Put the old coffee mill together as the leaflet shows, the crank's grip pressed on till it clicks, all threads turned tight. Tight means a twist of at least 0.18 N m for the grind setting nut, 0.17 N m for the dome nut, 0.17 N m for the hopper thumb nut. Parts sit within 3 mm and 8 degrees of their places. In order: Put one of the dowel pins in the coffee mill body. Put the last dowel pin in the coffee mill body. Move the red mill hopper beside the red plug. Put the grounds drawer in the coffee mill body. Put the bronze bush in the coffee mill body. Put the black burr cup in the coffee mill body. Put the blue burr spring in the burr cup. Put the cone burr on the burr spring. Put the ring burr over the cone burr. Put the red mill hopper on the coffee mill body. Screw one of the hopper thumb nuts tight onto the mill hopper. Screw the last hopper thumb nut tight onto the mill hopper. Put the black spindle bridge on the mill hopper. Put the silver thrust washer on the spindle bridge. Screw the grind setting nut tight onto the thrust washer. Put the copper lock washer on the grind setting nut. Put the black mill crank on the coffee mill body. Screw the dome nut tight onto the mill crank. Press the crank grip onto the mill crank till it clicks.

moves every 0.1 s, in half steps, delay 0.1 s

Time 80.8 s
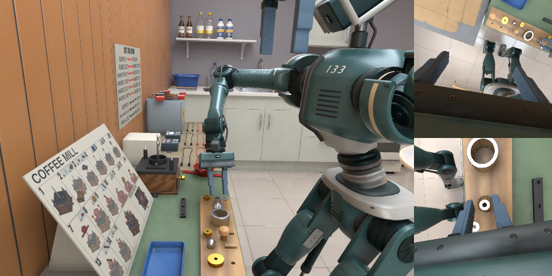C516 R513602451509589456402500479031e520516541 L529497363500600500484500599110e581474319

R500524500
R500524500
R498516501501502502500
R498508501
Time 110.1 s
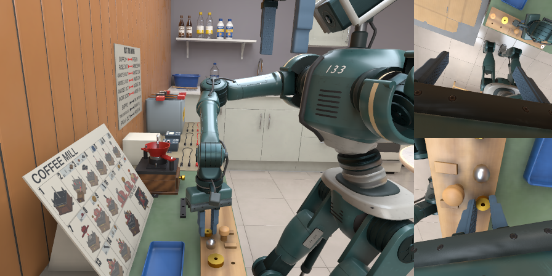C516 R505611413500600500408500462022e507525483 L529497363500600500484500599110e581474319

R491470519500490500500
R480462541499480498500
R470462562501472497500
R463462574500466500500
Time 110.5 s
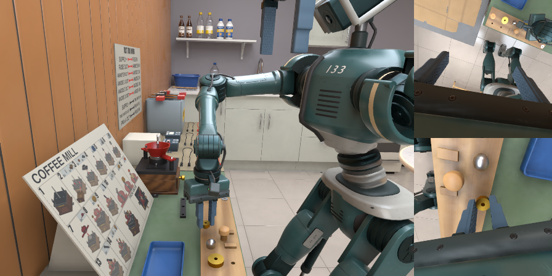C516 R501604422500600500414500449022e506520492 L529497363500600500484500599110e581474319

R463464578500464500500
R463464578502464499500
R461464579502462499500e509468568
R463464578500462500500
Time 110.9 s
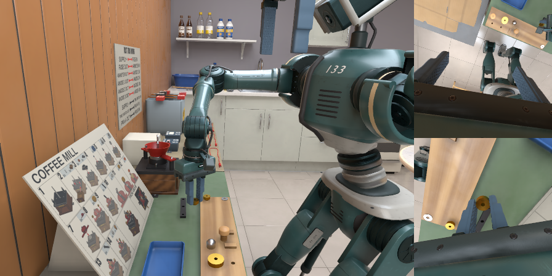C516 R493597437500600500429500430022e506513508 L529497363500600500484500599110e581474319

R462466576500464500500
R461464579502462499500
R461462579502462499500
R462464576500464500500
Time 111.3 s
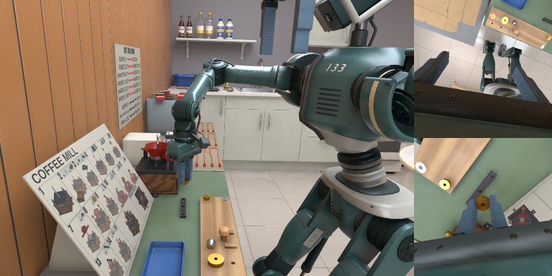C516 R485589454501600501451501413022e510509522 L529497363500600500484500599110e581474319

R461464579500462500500
R461464579500462500500
R462466576500464500500
R466470570502466499500
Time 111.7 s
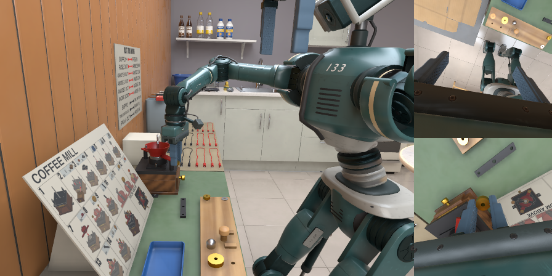C516 R475580473501600500481500402022e516507534 L529497363500600500484500599110e581474319

R471476560503470501500
R478490542501480502500
R488504524500488500500
R496506510
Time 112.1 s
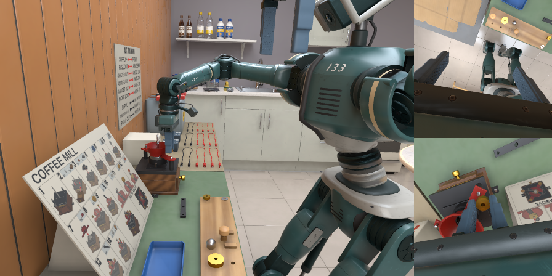C516 R470577482500600501496501400022e519507538 L529497363500600500484500599110e581474319

hold
hold
hold
R502504499
R506508500
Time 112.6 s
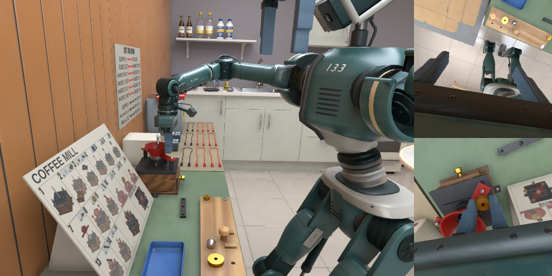C516 R470578483500600501497501400022e519507538 L529497363500600500484500599110e581474319

R509510501
R506508500e503498503
R506508500e503498503
R506508498e503496503
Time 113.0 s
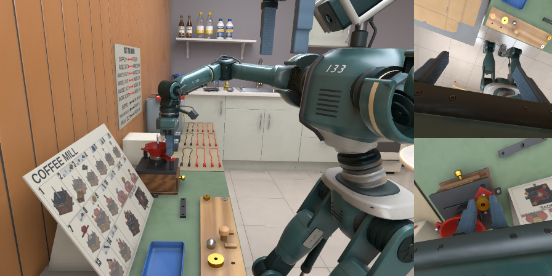C516 R472580483500600501497501400022e519507539 L529497363500600500484500599110e581474319

R504510498e500500500
R500510500
R500510500
R500510500
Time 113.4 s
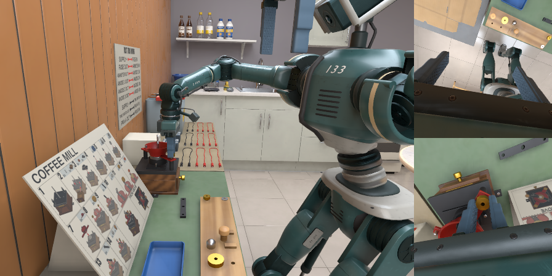C516 R472582483500600501497501400021e519508539 L529496363500600500484500599110e581474319

R500500500
hold
hold
hold
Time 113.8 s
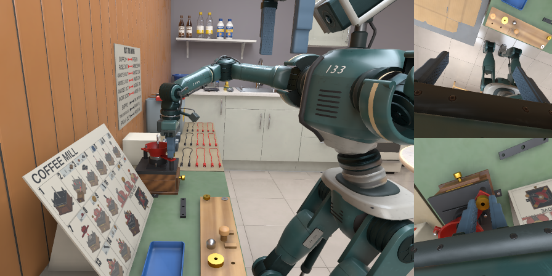C516 R472582483500600501497501400021e519508539 L529497363500600500484500599110e581474319

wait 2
R500500500501542502500
R500502500501586502500
R500502500500602500500
R500502500500602500500e499496498
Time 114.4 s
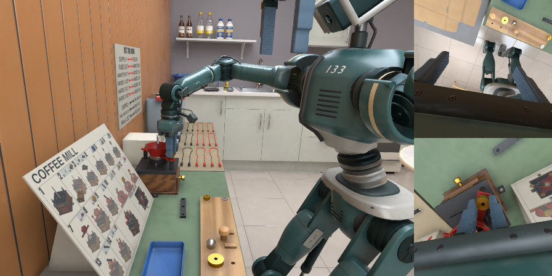C516 R472582483500600501449501414021e519508539 L529497363500600500484500599110e581474319

R500502500500602500500
R500502500500604500500
R499502498500604500500
R499502498501602502500e498492496
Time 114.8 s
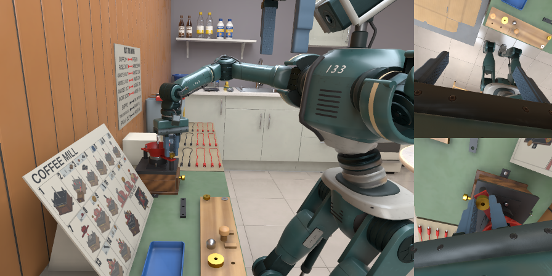C516 R472582483500600501403501474021e519507539 L529497363500600500484500599110e581474319

R499502498501602502500
R499502498500604500500
R499502498498604501500
R499502498499602503500e499496498
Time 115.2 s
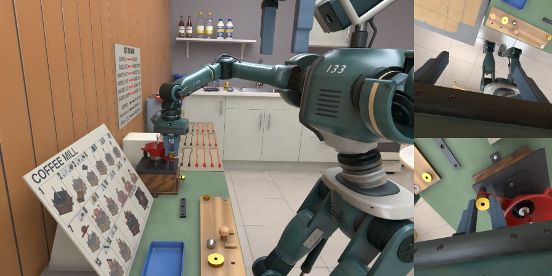C516 R472582483500600501409500541021e519506538 L529497363500600500484500599110e581474319

R497502499501602502500
R497502499500598500500
R497502499500574500500
R497502499501550502500
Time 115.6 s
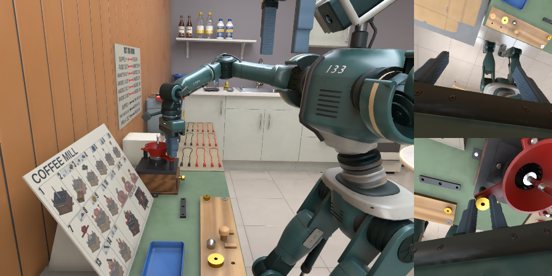C516 R472582483501600501464499593021e519505538 L529497363500600500484500599110e581474319

R497502499501536502500e498494496
R497502499498534501500
R497500499498534501500
R497500499500538500500
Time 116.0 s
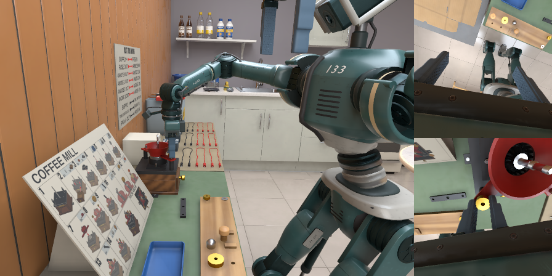C516 R472582483500600501488499599021e519505538 L529497363500600500484500599110e581474319

R497502499501562502500
R497502499501588502500
R496502500500598500500e498492494
R496502500500602500500
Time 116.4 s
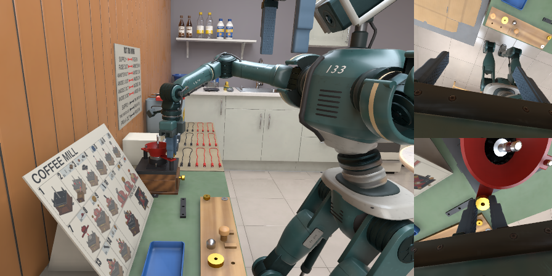C516 R472582483500600501539499592021e519504537 L529496363500600500484500599110e581474319

R496502500501604502500
R496502500501604502500
R496502502501602502500
R496500502501604502500e498490494
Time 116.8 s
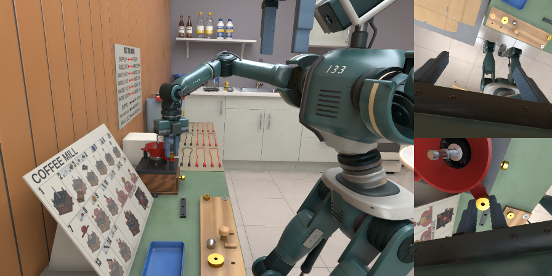C516 R472582483500600501592499538021e519503537 L529497363500600500484500599110e581474319

R496500502500604500500
R496502502500596500510
R498502501501558502500
R498500501500520500500
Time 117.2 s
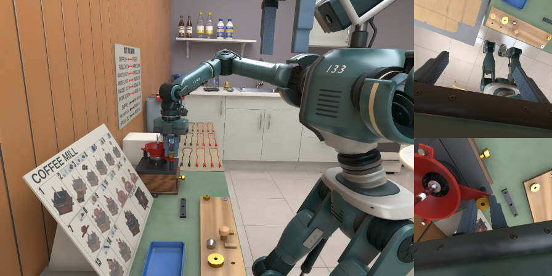C516 R472582483500600501594500466031e519502537 L529497363500600500484500599110e581474319

hold
R500500500500492500500
R502500499500454500500
R502500499500416500500
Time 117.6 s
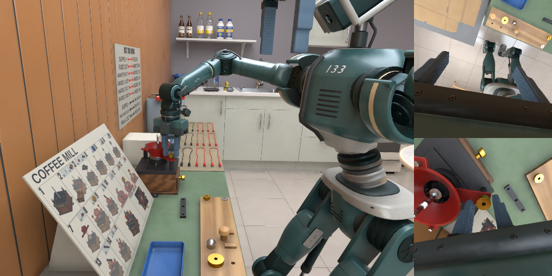C516 R472582483500600501596500471031e519502537 L529497363500600500484500599110e581474319

R500500500500398500500e501504502
R500502500500392500500
R500500500500392500500
R501500502500392500500e501502502
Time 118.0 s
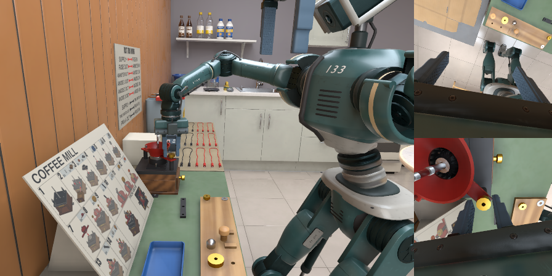C516 R472582483500600501589499545031e519504537 L529497363500600500484500599110e581474319

R500500500500392500500
R500500500500394500500
R500500500500394500500
R500500500500394500500
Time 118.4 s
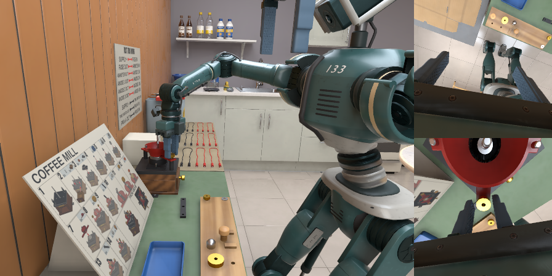C516 R472582483500600501519499598031e519505538 L529497363500600500484500599110e581474319

R500500500500394500500e499498498
R498500501500394500500
R498500501500392500500
R501500502500394500500
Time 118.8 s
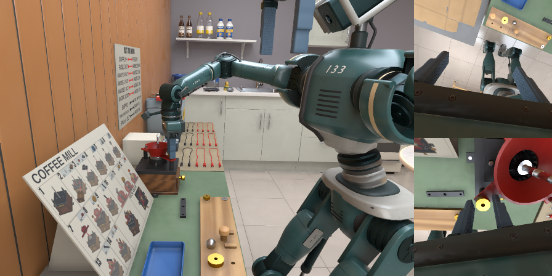C516 R472582483500600501442499581031e519505538 L529497363500600500484500599110e581474319

R500500500500394500500
R500500500500392500500e500500500
R500502500500394500500
R500500500500394500500
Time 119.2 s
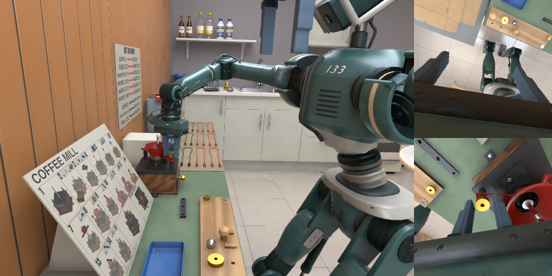C516 R472582483499600501403499524031e519506538 L529497363500600500484500599110e581474319

R500500500500394500500
R500500500500394500500
R500500500500392500500e500500500
R500500500502394499500
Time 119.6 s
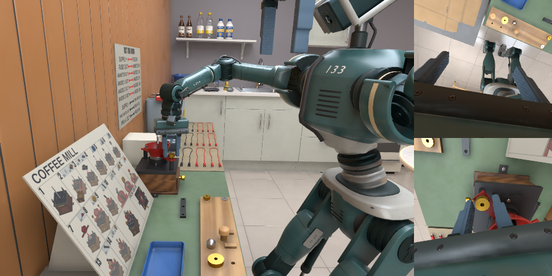C516 R472582483499600501415500447031e519507539 L529497363500600500484500599110e581474319

R499500498500394500500
R499500498500392500500
R501500502500394500500e501502502
R500500500500394500500
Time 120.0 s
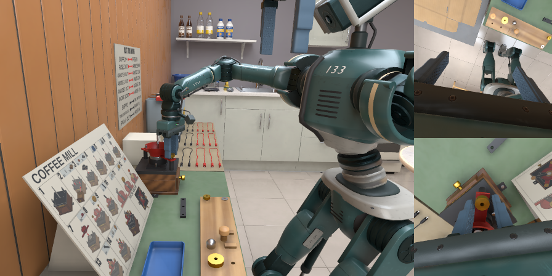C516 R472582483499600501480500402031e519508539 L529497363500600500484500599110e581474319

R500500500500392500500
R500500500502400499500
R500500500502438499500
R500500500500478500500e499494498
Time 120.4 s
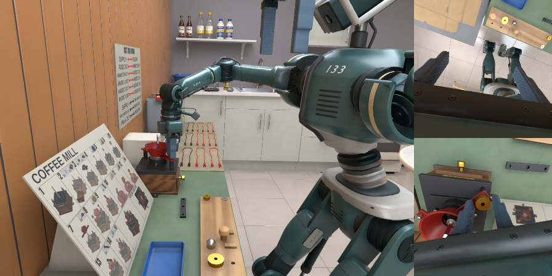C516 R472582483500600501553501415031e519509539 L529497363500600500484500599110e581474319

R500500500
R500500500500500500469
hold
R500500500
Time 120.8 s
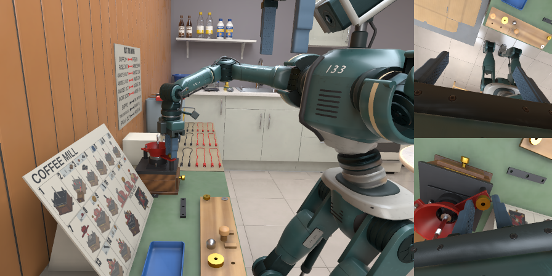C516 R472582483500600500555500417022e519508539 L529497363500600500484500599110e581474319

hold
hold
hold
R500500500500546500500
R500500500500590500500
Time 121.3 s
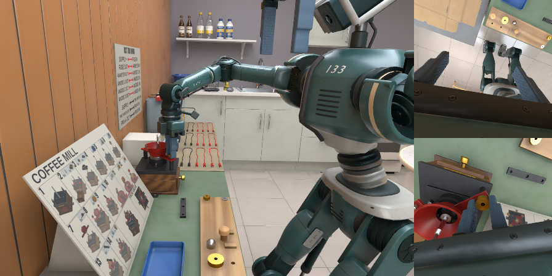C516 R472582483500600500551500414021e519508539 L529497363500600500484500599110e581474319

R500500500500606500500
R500500500500606500500e499496498
R500500500500606500500
R500500500500606500500
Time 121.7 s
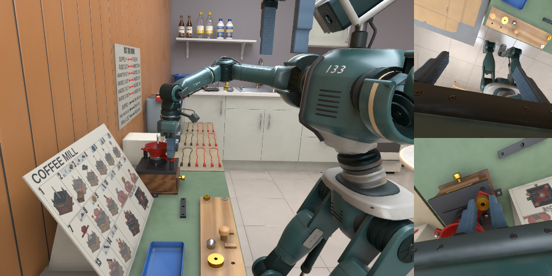C516 R472582483500600501465501406021e519508539 L529497363500600500484500599110e581474319

R500500500500608500500e498490496
R499500498500608500500
R499500498500606500500
R499500498500606500500
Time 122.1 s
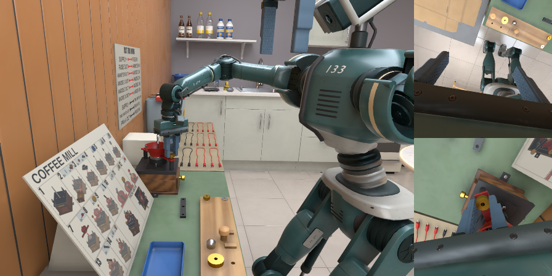C516 R472582483500600501412500452021e519507539 L529496363500600500484500599110e581474319

R499500498500606500500
R499500498500608500500
R497500499500608500500e498492496
R497500499500606500500
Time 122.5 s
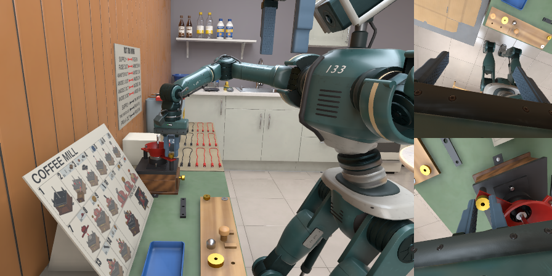C516 R472582483500600501408500539021e519506538 L529496363500600500484500599110e581474319

R497500499501606502500
R497500499501608502500
R497500499500608500500
R497500499500606500500e498492494
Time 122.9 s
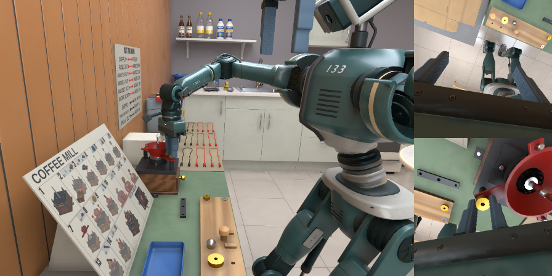C516 R473582483501600501456499590021e519506538 L529497363500600500484500599110e581474319

R496500500501606502500
R496500500501608502500
R496500500500608500500
R496500500500608500500
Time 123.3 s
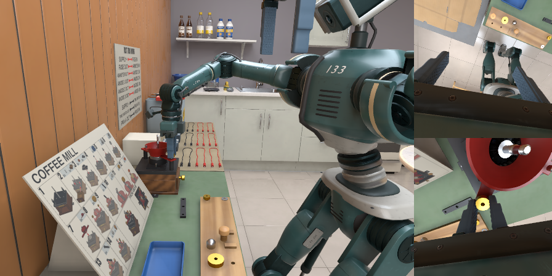C516 R473582483501600501534499594021e519505538 L529497363500600500484500599110e581474319

R496500502501606502500e498490494
R496500502501608502500
R496500502500608500500
R496500502500606500500
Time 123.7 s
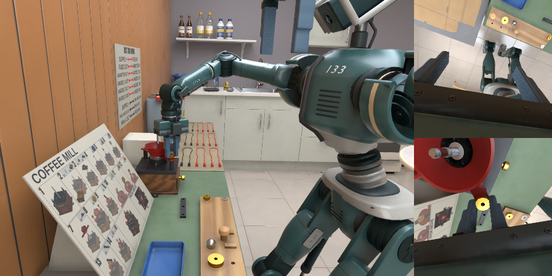C516 R472582483501600500592499540021e519503537 L529497363500600500484500599110e581474319

R498500501502606499500
R498500501502600499510e501488497
R498500501500564500500
R500500500500522500500
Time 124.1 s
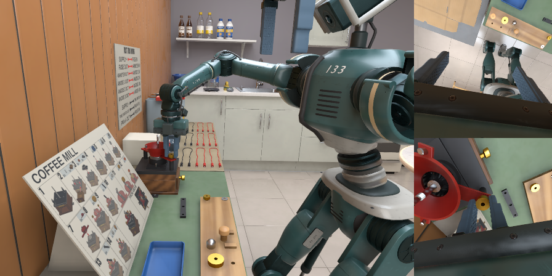C516 R472582483500600500595500468030e519502537 L529497363500600500484500599110e581474319

hold
R500500500500492500500
R500500500500454500500
R501500502500414500500
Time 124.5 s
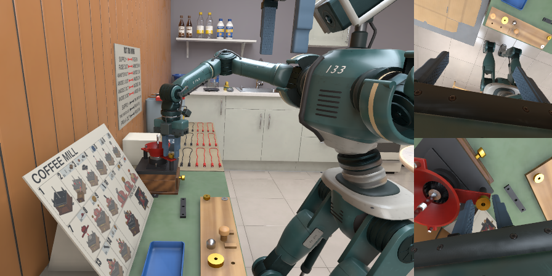C516 R472582483500600500598500478031e519502537 L529497363500600500484500599110e581474319

R501500502500398500500
R500500500500394500500e500500500
R500500500500392500500
R499500498500392500500
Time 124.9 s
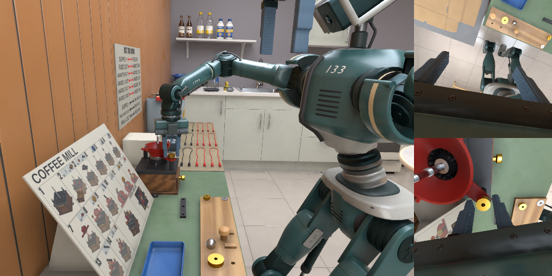C516 R472582483501600500589499545031e519503537 L529497363500600500484500599110e581474319

R500502500500394500500
R498500501501394502500
R500500500500394500500
R502500499500392500500e500500500
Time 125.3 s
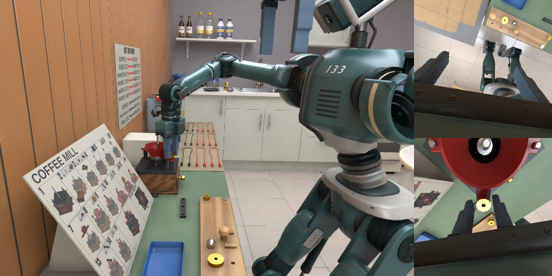C516 R472582483500600501530499595031e519505538 L529497363500600500484500599110e581474319

R500500500500392500500
R500498500500394500500
R498500501500394500500
R501500502500392500500
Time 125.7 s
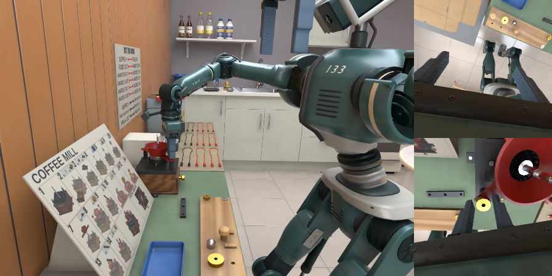C516 R472582483500600501451499587031e519506538 L529497363500600500484500599110e581474319

R500500500500394500500e500500500
R500500500500394500500
R500500500500394500500
R500502500500394500500
